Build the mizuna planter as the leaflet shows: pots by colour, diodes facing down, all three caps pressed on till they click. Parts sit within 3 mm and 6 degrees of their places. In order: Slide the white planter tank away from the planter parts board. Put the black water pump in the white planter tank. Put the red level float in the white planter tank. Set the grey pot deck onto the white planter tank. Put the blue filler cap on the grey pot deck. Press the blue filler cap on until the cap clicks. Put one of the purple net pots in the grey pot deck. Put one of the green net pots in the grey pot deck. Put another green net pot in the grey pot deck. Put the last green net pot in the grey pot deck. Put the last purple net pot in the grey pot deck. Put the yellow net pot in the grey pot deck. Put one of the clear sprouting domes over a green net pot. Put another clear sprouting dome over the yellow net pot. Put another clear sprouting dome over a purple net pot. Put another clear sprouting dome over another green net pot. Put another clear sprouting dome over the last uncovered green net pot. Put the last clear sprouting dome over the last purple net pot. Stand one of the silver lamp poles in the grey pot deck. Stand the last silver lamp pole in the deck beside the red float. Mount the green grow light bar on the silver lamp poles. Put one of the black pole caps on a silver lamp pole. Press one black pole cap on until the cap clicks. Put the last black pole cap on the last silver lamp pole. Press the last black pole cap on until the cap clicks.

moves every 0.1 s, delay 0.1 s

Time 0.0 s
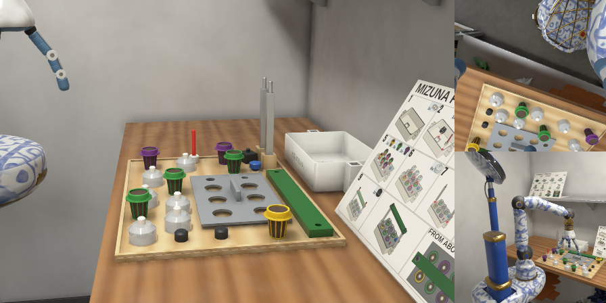C515 R414526452499600501499499600142t500418647i571541647m429541647e353441502

hold
R500497500
R500491500e500491500
R500483500e500482500
R500476500e500478500
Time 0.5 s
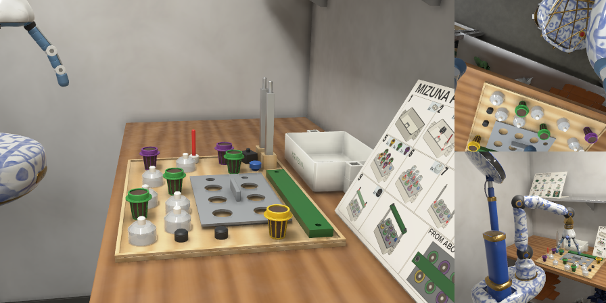C515 R414523453499600501499499600142t500418647i571541647m429541647e353440502

R500474500e499479501
R500477500e499479500
R500479500e500479500
R500480500e501479500
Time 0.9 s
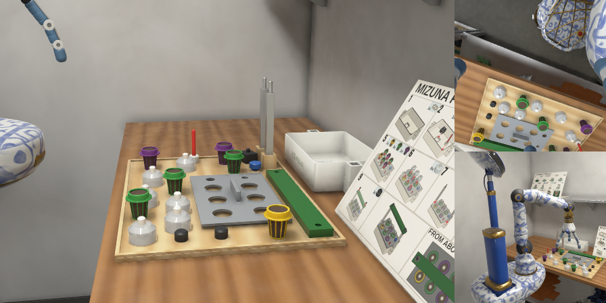C515 R414513453499600501499499600142t500418647i571541647m429541647e353431502

R500484500e502479499
Re502487499
hold
hold
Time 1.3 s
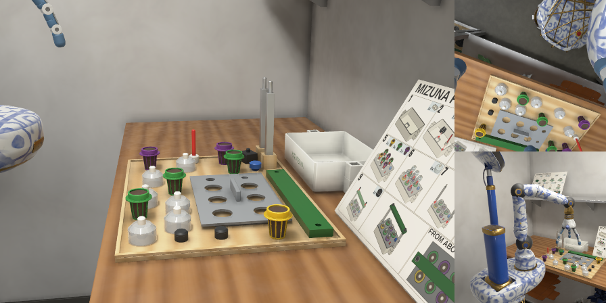C515 R414508453499600501499499600142t500418647i571541647m429541647e353423502

hold
hold
hold
B503505501
B509513504
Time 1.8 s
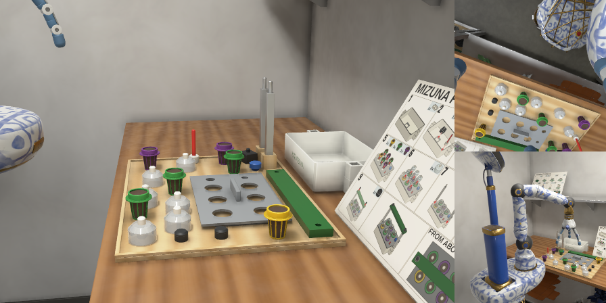C515 R414508453499600501499499600142t500418647i571541647m429541647e353423502

B516522507
B523531509
B528538511
B532544513
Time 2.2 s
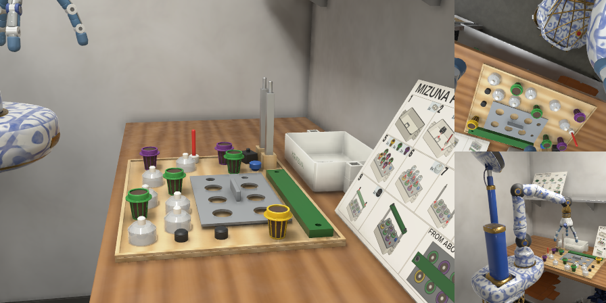C515 R423508465499600501497499600142t500418647i571541647m429541647e359423511

B535550515
B538554516
B539555517
B539554516
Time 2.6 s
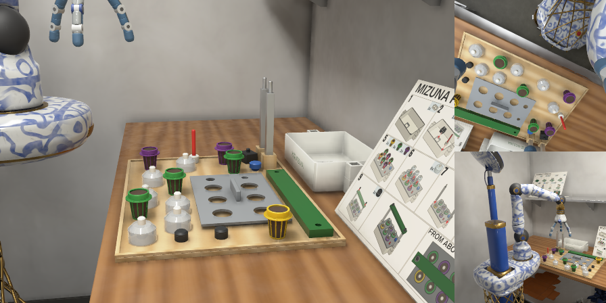C515 R439508491499600501492499600142t500418647i571541647m429541647e373423532

B537552515
B535549514
B531544513
B526536511
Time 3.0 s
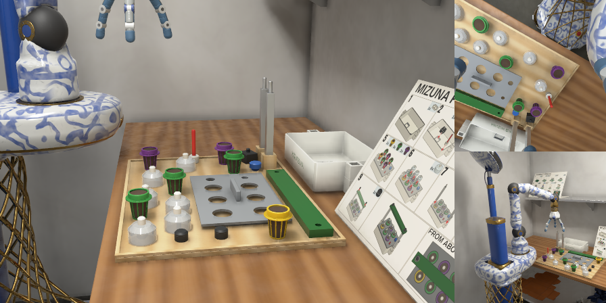C515 R455508517499600500488499599142t500418647i571541647m429541647e387423556

B521528509
B515520506
B507511503
hold
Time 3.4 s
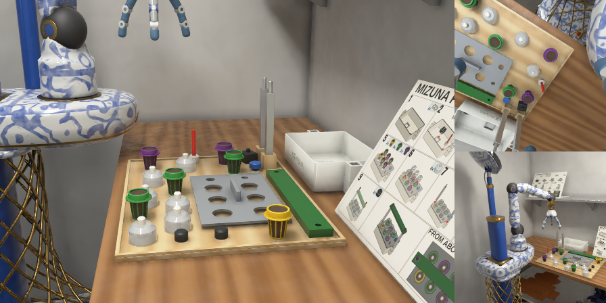C515 R462508531499600500485500599142t500418647i571541647m429541647e395423570

hold
hold
hold
hold
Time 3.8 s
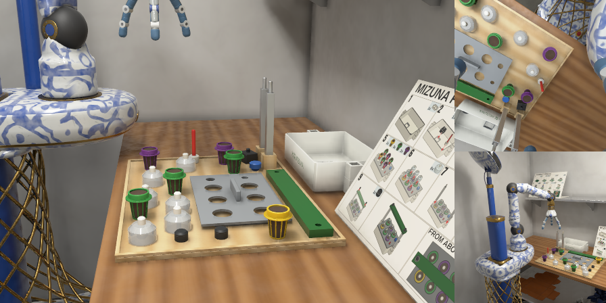C515 R462508531499600501485499599142t500418647i571541647m429541647e395423571

R501501499
R510507495t500506500i495497500m505497500
R519513489500500499500t500512500i490494500m510494500
R530521484500500498500i490494500m510494500
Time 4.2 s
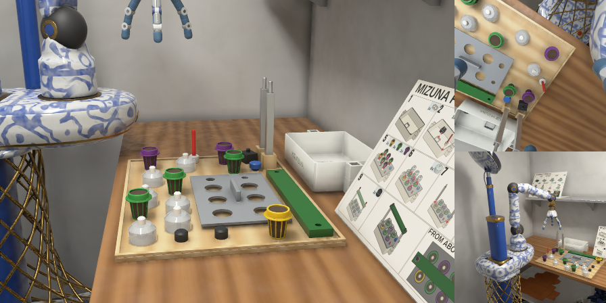C515 R465510529499600501485499599141t500421647i568539647m432539647e397423570

R538525482500500496500t500502501i496498501m503498501
R543527482500501496500t500511502i484491503m516491503
R545528483500501495500t500499500i499499500m501499500
R546528485500500494500t500500499
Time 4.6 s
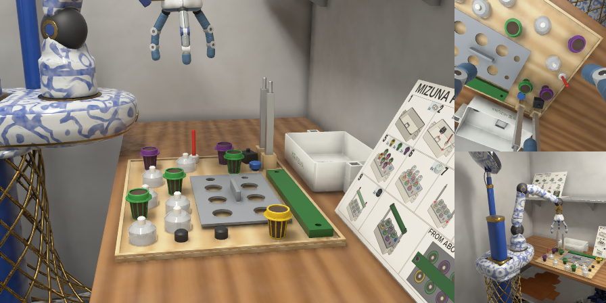C515 R481521522503600501486499599115t500432649i556532649m444532649e414424563

R547527487500500494500t500497499i503502499m497502499
R548526490500501494500t500513501i484491500m516491500
R549526493500501494500t500501499i502501499m499501499
R550525495500501494500
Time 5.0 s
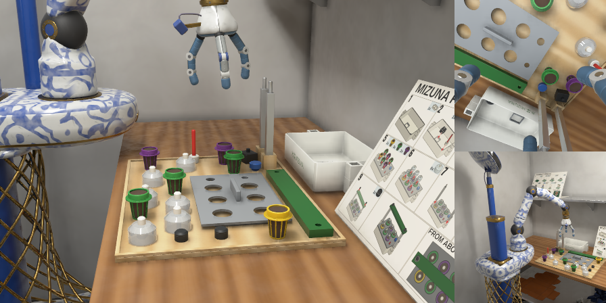C515 R501532517510599502486499599105t500436648i551529648m449529648e432431555

R550524498500501494500
R551524501500500494500
R551524504500500495500
R550524507500501495500
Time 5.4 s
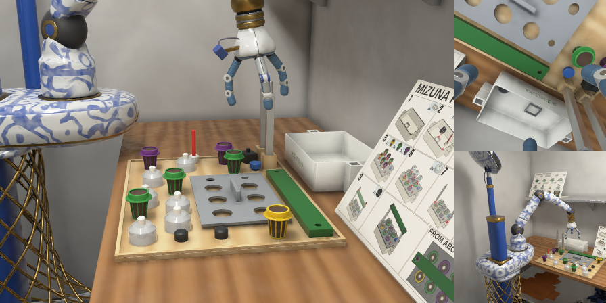C515 R523543517516599503487499599121t500431646i559534647m441534647e447441549

R550523511
R549522516500500497500
R549523520
R546522524
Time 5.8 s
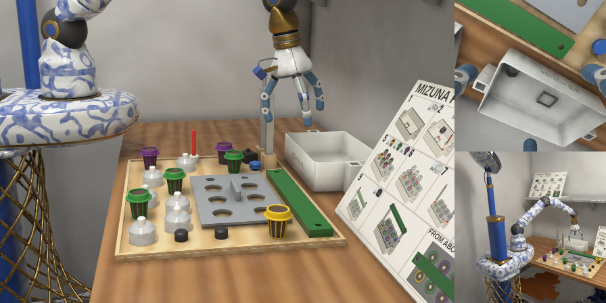C515 R544553522519598504487499599121t500431646i560534647m441534647e462454548

R543521528
R537519532
R530517532
R521513528500500498500
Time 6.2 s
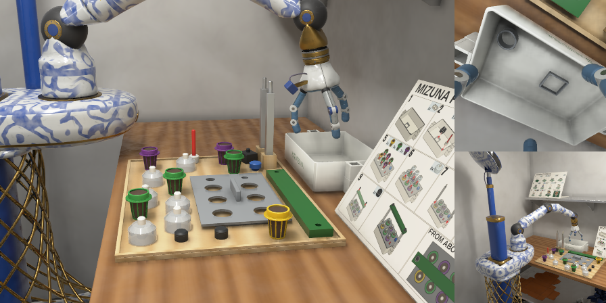C515 R560562534519598503487499599121t500431646i560534647m441534647e474471552

R513509521
R507504511
R503501504
hold
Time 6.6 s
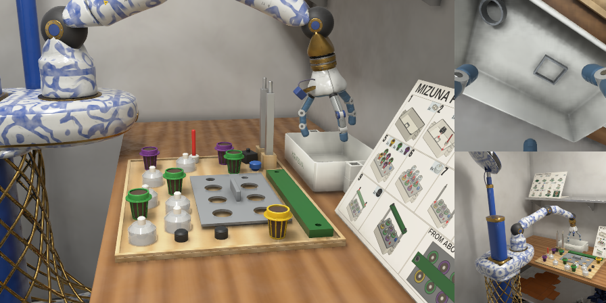C515 R565566541520598503487500599121t500431646i560534647m441534647e477477556

hold
hold
hold
R499506506
R498514513
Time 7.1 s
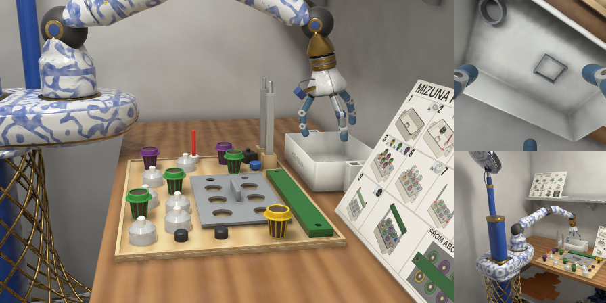C515 R566566541521598503487499599121t500431646i560534647m441534647e477477556

R498522521
R497527527
R496526532e504504521
R495522533
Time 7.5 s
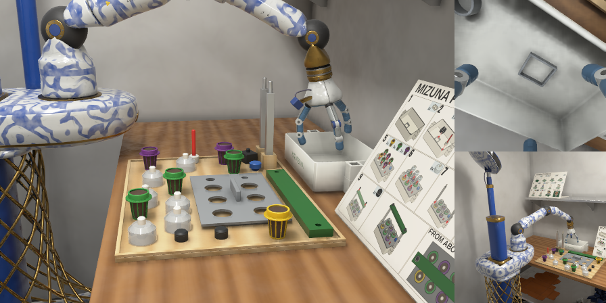C515 R565574550521598503487499599121t500431646i560534647m441534647e479478560

R496515529
R497508522
R498503516
R498501513
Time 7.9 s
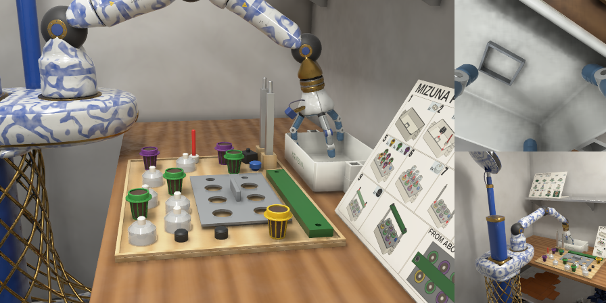C515 R563581562521598503487500599121t500431646i560534647m441534647e480479568

R499500511
R499499511
R498500514
R497500520
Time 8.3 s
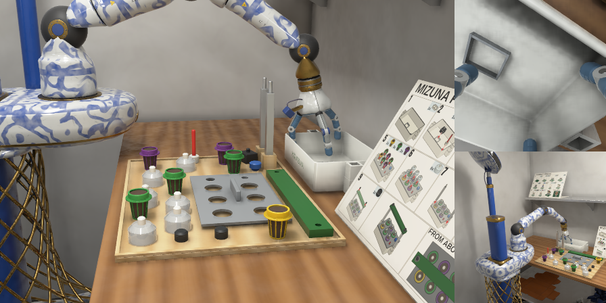C515 R562581566521598503487500599120t500431646i560530647m441533647e479478571

R496500527m499504499
R495500533i501507499
R494500540i501508498m499507499
R493500544i501509498m498508499
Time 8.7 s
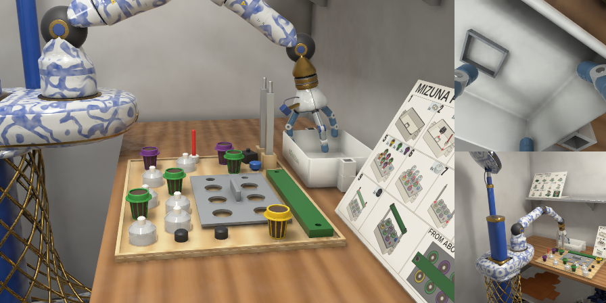C515 R561581575521598503487500599118t500431646i559529647m441528647e479477575

R493500547i502509498
R493501547i501510498m498509499
R493501546i502509499m499510499
R493501547
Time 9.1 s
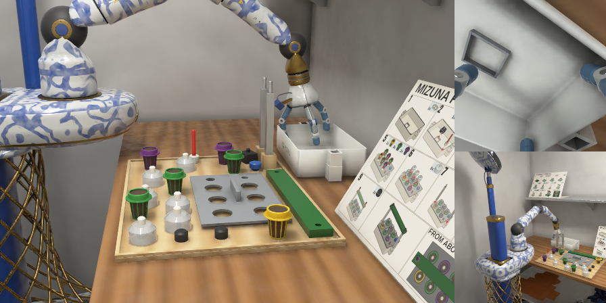C515 R559581592521598503487500599120t500431646i559533646m440530647e477475585

R493500547m500511499
R493500547i501506499
R493500547i500505499m500510498e492507529
R493500547
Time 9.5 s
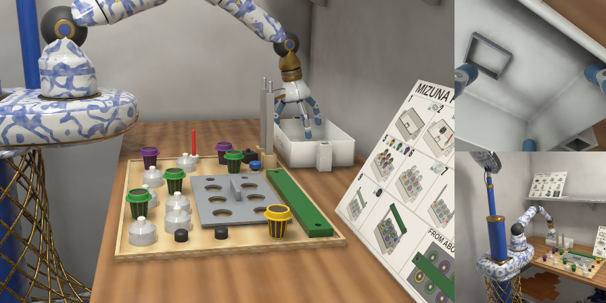C515 R556581609521598503488500599123t500431646i560536646m440533647e475477595

R493500547i500503499
R493501547
R493500547m499507499
R492500547i500503500
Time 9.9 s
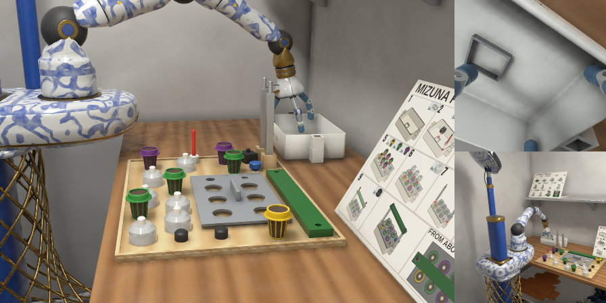C515 R554581627521598502488500599123t500431646i560536646m441535646e472480606

R493500544
R494500540
R495500534
R495501528
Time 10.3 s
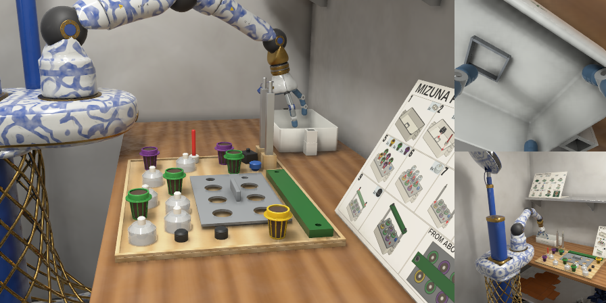C515 R551581644521598502488500599123t500431646i560535647m440536646e470486613

R496500523m500506499
R496500519m500506500
R497500516
R498500512m500506500
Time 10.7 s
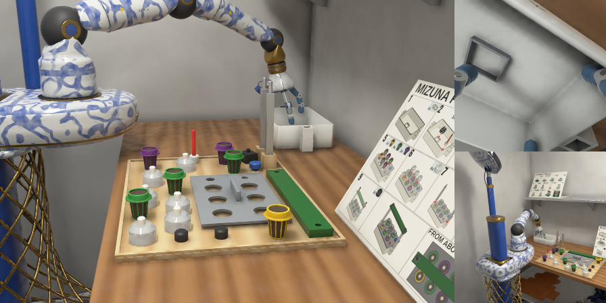C515 R550581652521598502488500599122t500431646i559534647m440535646e469491617

R499500502500501500500i501504499m500505499
R499500491501503501500
R499499483501508504500
R499499478501513506500m500497500
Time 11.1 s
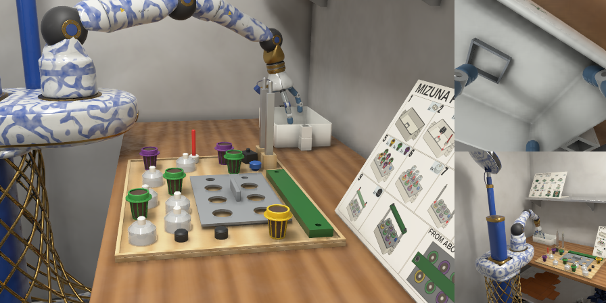C515 R549581653520598503489499599124t500431646i559537647m440539646e469490617

R499499478502516507500i502500499m500495500
R498499479502517507500i500497500
R497498481501517507500m500497500
R496498481500516507500i500497501
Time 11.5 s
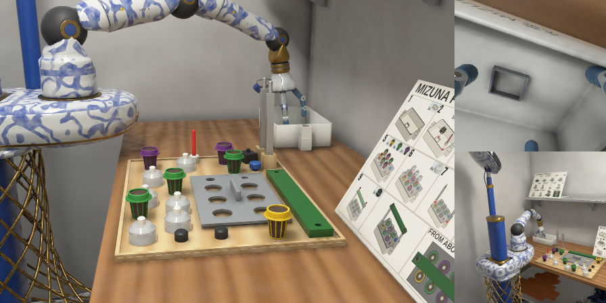C515 R548581644512599502512497599124t500431646i560538646m440536646e471490613

R494499481500515507500
R494499481500514506500
R494499485500510504500
R494499489500505502500
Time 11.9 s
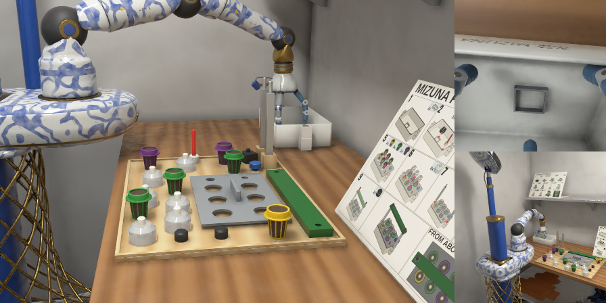C515 R546581636502600500535499594123t500431646i560535647m440535646e473489609

R496500494
hold
hold
hold
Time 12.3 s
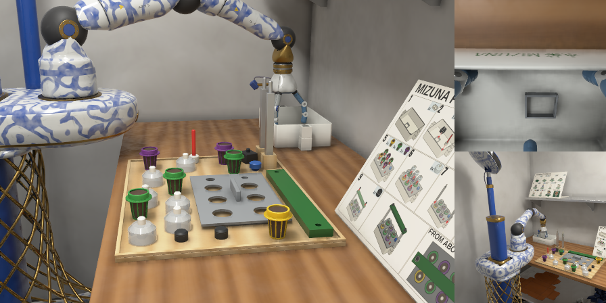C515 R544581633501600500539499592123t500431646i560535647m440535646e473487608

R499500498
R498500497
R494500497500501501500i500499500
R490500498
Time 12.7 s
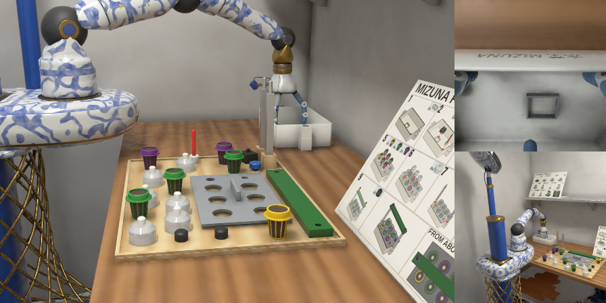C515 R544581632501600500539499592123t500431646i559536647m440535646e472486608

R486500498e492486506
R482500498i503497499
R477500498t500499500i504496499
R472500497
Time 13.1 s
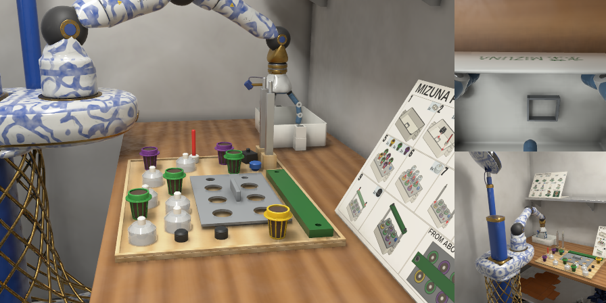C515 R539581631500600500540500592120t500432647i556536647m440535646e470481610

R468500497t500498500i506496499
R465500496i507496499
R464500496i508497499
R463501496t500497499
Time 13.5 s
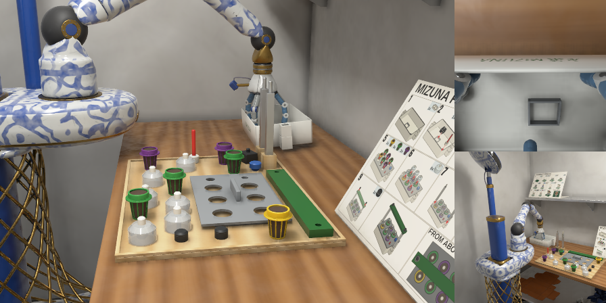C515 R527580630500600500539500592119t500433647i557534647m440535646e464470611

R463501496t500496499i507498499
R463501496i507497499
R463500496i507498499
R463500496
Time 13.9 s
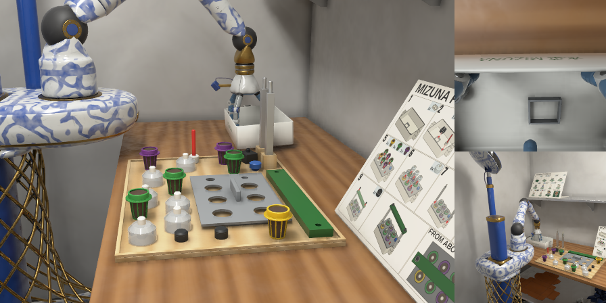C515 R513581628500600500540500592121t500432647i559534647m440535646e458461611

R463500496
R464501496
R466501496t500497499
R469501497e485489502
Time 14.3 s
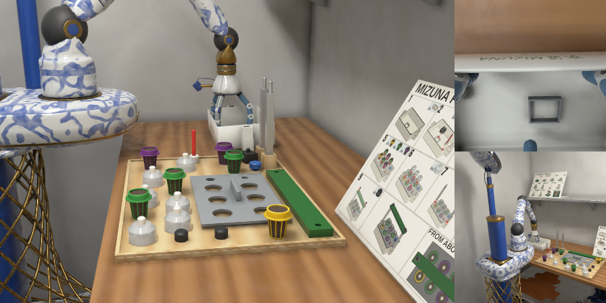C515 R500581626500600500540500592122t500431647i560534647m440535646e452454610

R473500497e487491503
R477500498
R482501498t500497500i504499499
R485501498
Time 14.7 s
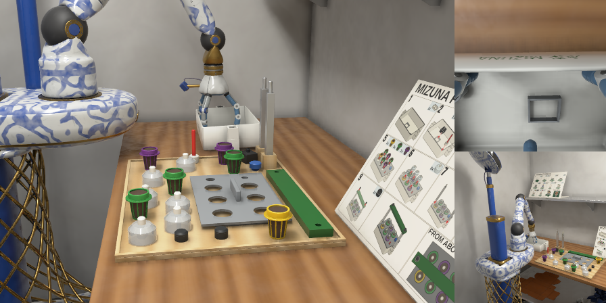C515 R490580625500600500540500592123t500430646i561533647m440535646e447450611

R488501499
R491500499i503499499
R496499500t500499500
R502496500i503499499
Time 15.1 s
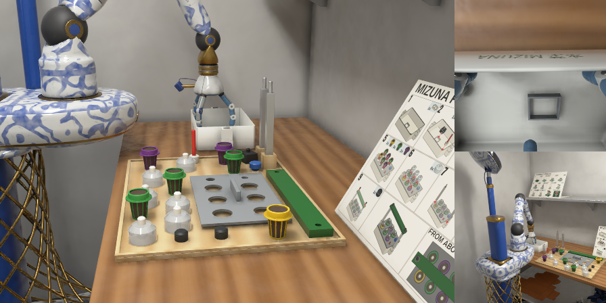C515 R487580625500600500540500592123t500430647i560534647m440535646e446449611

R510491501
R514488501t500502500i501500499
R511492501i498501500
Ri497501501
